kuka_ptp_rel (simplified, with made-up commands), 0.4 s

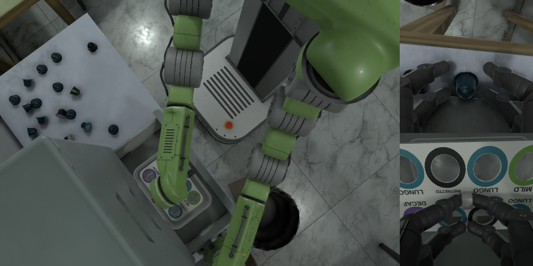R joints -44 24 37 36 31 -112 -8, 505 181 101, 14 -1 -99, 3 100 0, 9, tips 18 -11 147, 18 14 147, -18 8 145, -18 -8 145. L joints 32 15 24 54 51 -121 -166, 497 408 11, 1 -19 -98, 100 6 0, 38, tips 18 27 147, 18 -27 147, -18 -27 147, -18 27 147. Torso joints 720. Base. Camera 371 177 1230, -5 -6 -100, -78 63 0

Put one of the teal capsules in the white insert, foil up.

R: PTP_REL {A1 0.06, A2 1.91, A3 -5.55, A4 -1.58, A5 -3.56, A6 7.27, A7 -3.08}
R: GRIP(0.0)
R: SET_thumb({thumb_x 0.0, thumb_y 1.8, thumb_z -0.7})
R: SET_index({index_x 0.0, index_y -3.1, index_z -1.7})
R: SET_middle({middle_x 0.0, middle_y -3.5, middle_z -2.0})
R: SET_ring({ring_x 0.0, ring_y 3.8, ring_z -1.6})
L: PTP_REL {A1 -0.21, A2 0.37, A3 -1.02, A4 -0.41, A5 -0.94, A6 1.63, A7 -0.90}
L: GRIP(17.0)
L: SET_thumb({thumb_x 0.0, thumb_y -10.3, thumb_z -1.0})
L: SET_index({index_x 0.0, index_y 10.9, index_z -1.6})
L: SET_middle({middle_x 0.0, middle_y 10.9, middle_z -1.5})
L: SET_ring({ring_x 0.0, ring_y -10.9, ring_z -1.5})
